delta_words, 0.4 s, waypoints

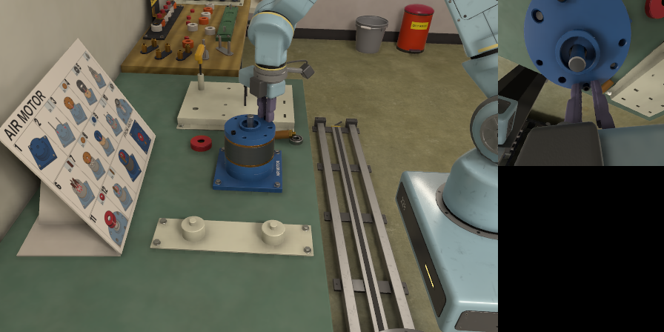R 51 462 841, 0 100 0, -66 0 75, 14. Base. Camera 574, 1 58 81, 100 -2 0

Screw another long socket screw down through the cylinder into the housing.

R right 2 away 6 ccw 52 B500500500
